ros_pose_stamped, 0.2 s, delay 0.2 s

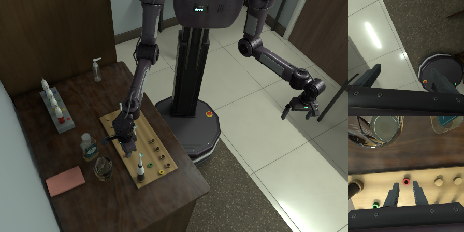R 531 -337 47, 0 0 -100, -88 -48 0, 30. L 375 458 106, 0 0 -100, 0 -100 0, 110. Base. Camera 1217 -239 1256, -59 8 -80, 4 100 7
right_pose: {position: {x: 0.5313, y: -0.3368, z: 0.0475}, orientation: {x: 0.861, y: -0.508, z: 0.001, w: 0.001}}
right_gripper: {position: 0.0296}
left_pose: {position: {x: 0.3753, y: 0.4575, z: 0.1057}, orientation: {x: 1.000, y: 0.000, z: -0.001, w: 0.000}}
left_gripper: {position: 0.1100}
base: {forward: 0.0000, left: 0.0000, turn_left: 0.000}

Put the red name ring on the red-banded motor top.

right_pose: {position: {x: 0.5310, y: -0.3369, z: 0.0251}, orientation: {x: 0.861, y: -0.508, z: 0.001, w: 0.001}}
left_pose: {position: {x: 0.3755, y: 0.4575, z: 0.1057}, orientation: {x: 1.000, y: 0.000, z: -0.001, w: 0.000}}
